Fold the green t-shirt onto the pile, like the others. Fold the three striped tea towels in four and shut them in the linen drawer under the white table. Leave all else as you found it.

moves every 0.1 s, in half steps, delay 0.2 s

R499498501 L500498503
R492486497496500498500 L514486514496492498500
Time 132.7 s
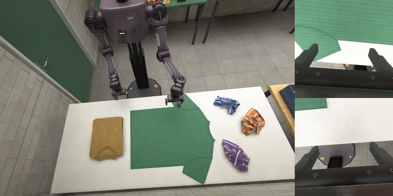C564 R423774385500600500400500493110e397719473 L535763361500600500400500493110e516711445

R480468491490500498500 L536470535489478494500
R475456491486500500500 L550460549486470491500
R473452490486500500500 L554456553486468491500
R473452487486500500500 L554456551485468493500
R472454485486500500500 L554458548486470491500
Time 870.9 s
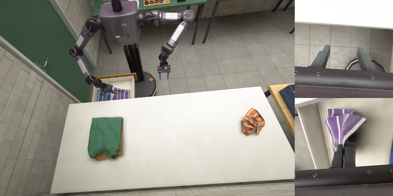C564 R391814419551586497414551496003e323721479 L519770426501592460400500496058e566679506

R494504503
hold
hold
hold
R490512501499500499500
R482526501499500496500
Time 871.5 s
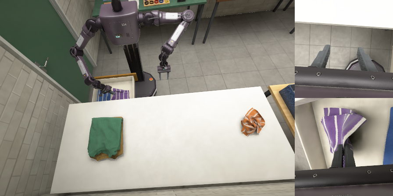C564 R388817419551586497414551496003e323721480 L519770426501592460400500496058e566679506

R479530501
R477528500500500497500
R477528500500500497500
R479530501500500497500
R480532502499502496500
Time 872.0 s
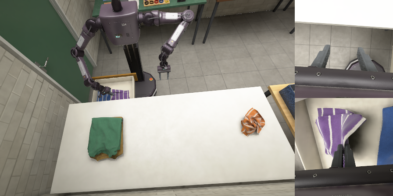C564 R384823419554584497416553496003e325723479 L519770426501592460400500496058e566679506

R479532501500502494500
R479532501500500494500
R483530500500500494500
R486524500500500494500
R490520501499500496500
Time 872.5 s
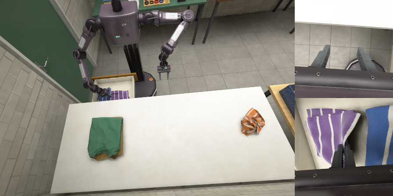C564 R378832419558582497418558496003e329726477 L519770426501592460400500496058e566679506

R490518501499500496500
R490516501
hold
R499502501500500500500
hold
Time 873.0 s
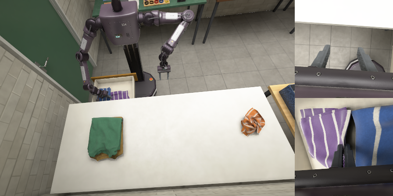C564 R375838419561579497421561496003e335728473 L519770426501592460400500496058e566679506

hold
R499498501501500499515
R494498500
R493498501
R491496503500498500514
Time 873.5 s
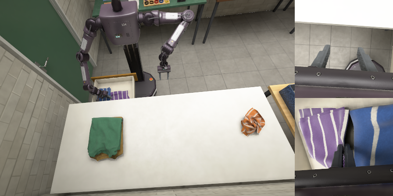C564 R374839419562578498421562497003e336729472 L519770426501592460400500496058e566679506

R482488501
R472482499
R467480501
R470476501499500501506
R482460501498500507500
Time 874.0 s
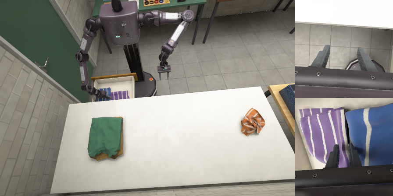C564 R370837418562578498422562496019e334727471 L519770426501592460400500496058e566679506

R494444503500500514505
R500436503500500517500e448460533
R501436504498500518500e457458525
R515434510497502517500e461462529
R531434518493504515505e464462532
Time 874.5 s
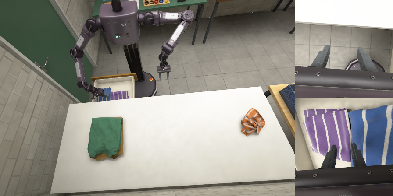C564 R366825418554584497416554496030e323720478 L519770426502592460400500496058e566679506

R536432523493502515500e468464528
R536432523493502515500
R536432523493502515500
R536432523493502515505
R536432523491502517500
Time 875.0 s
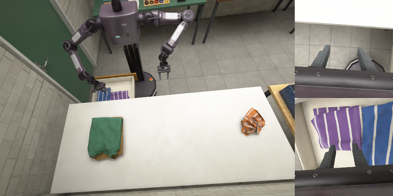C564 R372808422541591492409541495035e313709487 L519770426502592460400500496058e566679506

R534438521491502514500
R518462513496502507500
R506488506
R499498501500500500500
R499500501
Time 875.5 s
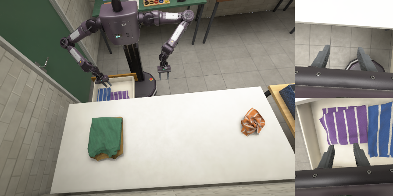C564 R381790427527595484404527495040e310703488 L519770426501592460400500496058e566679506

R500496500499500501500
R503476489490500507500
R503454475481502512500
R501446469478504515500
R502446468477504516500
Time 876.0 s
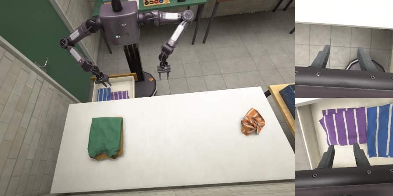C564 R381789427525595482403525495040e310703487 L519770426502592460400500496058e566679506

R502446468477502516500
R502444468477502516500
R501442469476504515500
R501446472477504514500
R500468483487502510500
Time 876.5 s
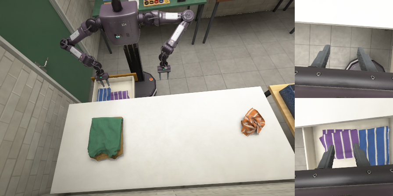C564 R382773417509591460400507494040e311704484 L519770426502592460400500496058e566679506

hold
hold
hold
hold
hold
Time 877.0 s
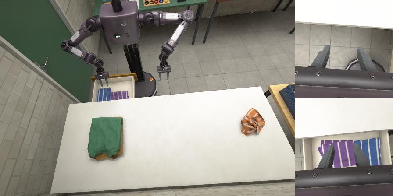C564 R383765413502587450400500495040e313705480 L519770426501592460400500496058e566679506

hold
R500500503
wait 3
R500494503e499490499 L500494503e500498497
R500482503e499478499 L500482503e500486497
R499466501e500466500 L500466503e500470497
R497454503e501458499 L499452501e500460497
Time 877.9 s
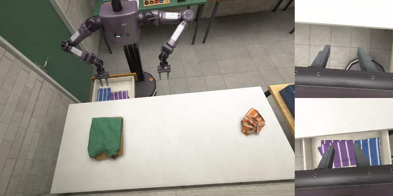C564 R383765413502587450400500495040e313705480 L519769426502592460400500496058e566679506

R498446504e502456496 L499446501e500456497
R500446503e503458494 L499446501e500458500
R500454500e502460496 L500454503e500460497
R500466500e500462500 L500468506e500466497
R500482503e500474503 L500480500e499478496
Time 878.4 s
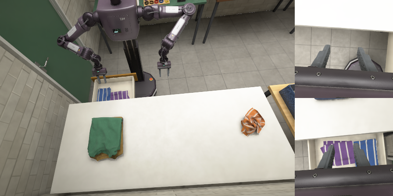C564 R383753413502587450400500495040e313693480 L519757426501591460400500496058e566667507

hold
L499498501
hold
hold
hold
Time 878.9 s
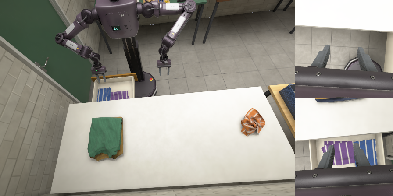C564 R383748413502587450400500495040e313687480 L519753426501592460400500496058e566662506

B501502500
R499498501 B502506500
B504511500
B506516500
B508522500
B510527500
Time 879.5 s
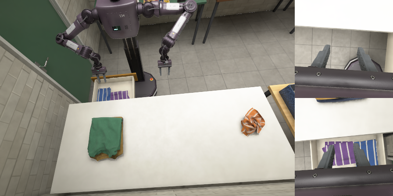C564 R384748412503587450400500495040e316687479 L520752426502592460400500496058e568662506

B512531500
B514535500
B515540500
B516544500
B518547500
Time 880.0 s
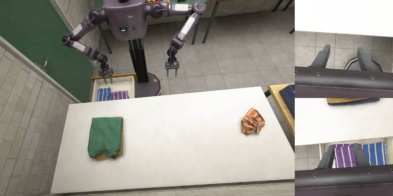C564 R401748407502587450400500495040e331687474 L537753420502592460400500496058e584662500

B519550500
B520554500
B521557499
B523559499
B523560500
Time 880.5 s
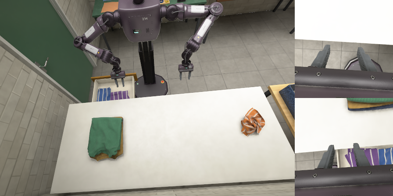C564 R425748399502587450400500495040e359687465 L561753412502592460400500496058e611662491

B523562500
B524563500
B524564500
B524564500
B524564500
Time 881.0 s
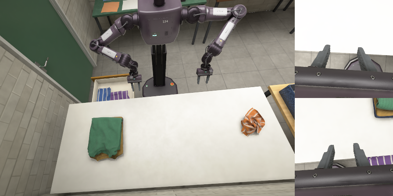C564 R463748386502587450400500495040e394687453 L599753399501592460400500496058e646662479

B524563500
B523562500
B523561500
B522559500
B521556500
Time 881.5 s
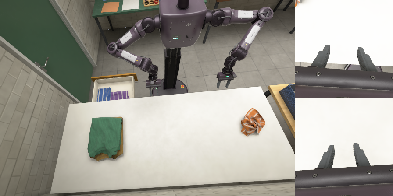C564 R499748374502587450400500495040e430687441 L635753387501592460400500496058e682662467

B520553500
B520551499
B518548499
B516544500
B515540500
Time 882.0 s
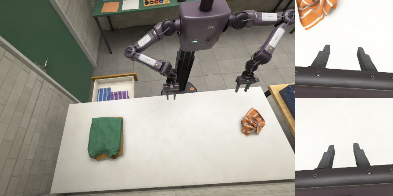C564 R531748363502587450400500496040e461687431 L667753376501592460400500496058e714662456

B514535500
B512531500
B510526500
B508521500
B506516500
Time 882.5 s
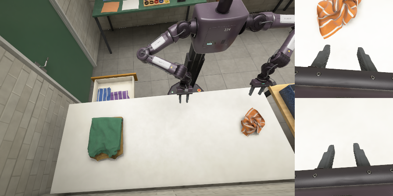C564 R553748356502587450400500496040e483687423 L689753369501592460400500496058e735662449

B504511500
B502506500
hold
hold
L504522496507488502497
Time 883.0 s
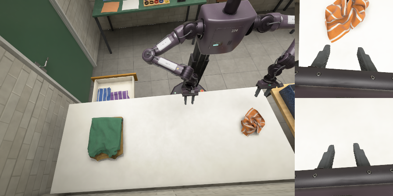C564 R561748353502587450400500496040e491687421 L697753366501592460400500496058e744662446

L514548489514476506500
L517558486517472506500
L516556488517472506500
L514554489517472506500
L514552489517472506492
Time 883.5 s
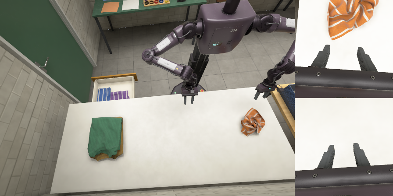C564 R560748353502587450400500496040e491687421 L699761364503595468402498482058e742671440

L513552490517472506500
L513552490517472506494
L514554489517472506500
L514554489517472506497
L513552488515472505500
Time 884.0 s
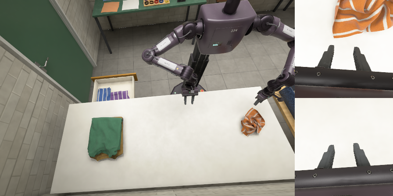C564 R560748353502587450400500496040e491687421 L703777360503599486411497455041e737684431

L512548489515474505500
L507528496508484503500
hold
hold
hold
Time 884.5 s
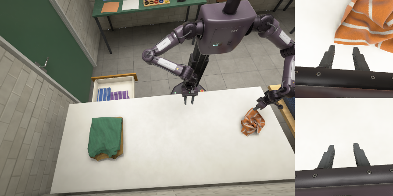C564 R560748353502587450400500496040e491687421 L706790357500600500423500436038e729693422

hold
hold
L501500499
L501500499
hold
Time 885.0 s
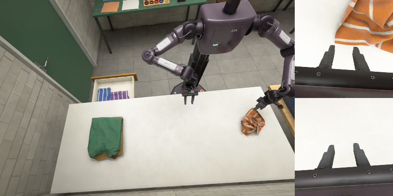C564 R560748353502587450400500496040e491687421 L707790357500600500424500435038e730693422

hold
L504536499500506500500
L509570497500510500500
L506558500
L503530500500502500500
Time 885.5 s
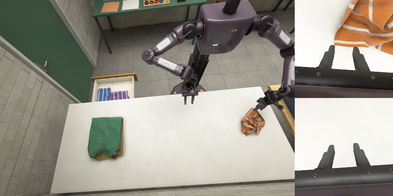C564 R560748353502587450400500496040e491687421 L707793356500600500422500437038e728695421

L500520503
L498516504
L498508504
L500502503
hold
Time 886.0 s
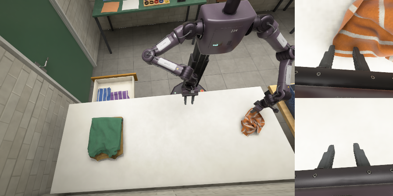C564 R560748353502587450400500496040e491687421 L708804356500600500421500439038e725699419

hold
hold
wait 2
L498498504
hold
hold
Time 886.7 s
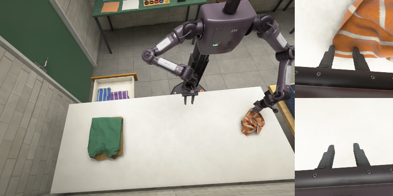C564 R560748353502587450400500496040e491687421 L708805356500600500421500439038e725699420

hold
hold
L499500501
L499502501
L499504501
hold
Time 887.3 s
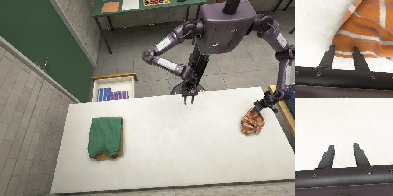C564 R560748353502587450400500496040e491687421 L708805356500600500421500439038e725699420

L500506503
hold
L500504503
hold
hold
L500506503500500500492
hold
L500504503
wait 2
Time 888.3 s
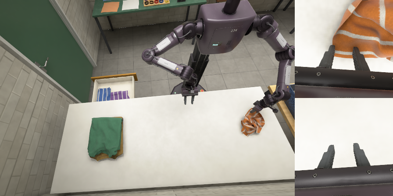C564 R560748353502587450400500496040e491687421 L708805356500600500420500439038e724699419

L500506503
L500506503500500500494
hold
L500504506
hold
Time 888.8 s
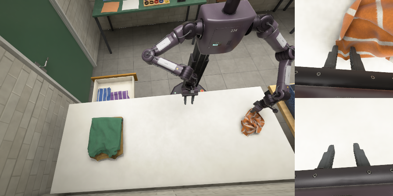C564 R560748353502587450400500496040e491687421 L708805356500600500420500439025e724699419

L501506504500500500493
hold
hold
hold
L501506504501500499493
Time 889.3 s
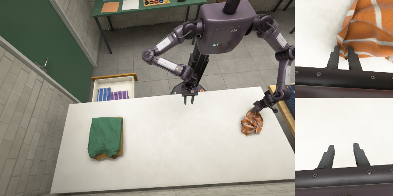C564 R560748353502587450400500496040e491687421 L708805356500600500420500440018e724699420

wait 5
L500506506500500500496
hold
L501506504500500500496
hold
L500506506500500500497
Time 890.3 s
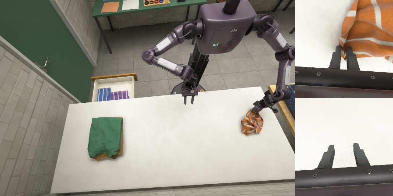C564 R560748353502587450400500496040e491687421 L708805356500600500420500440011e724699419

hold
L503506506501500499497
hold
hold
hold
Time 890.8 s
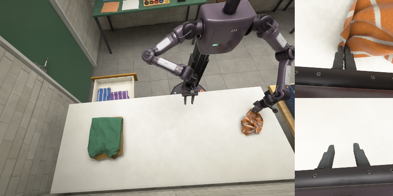C564 R560748353502587450400500496040e491687421 L708805356500600500420500440002e724699419

L497474497494504500500
L492442489487508498500
L488426481484510498500
L486426483486510500500
L486426483486510500500
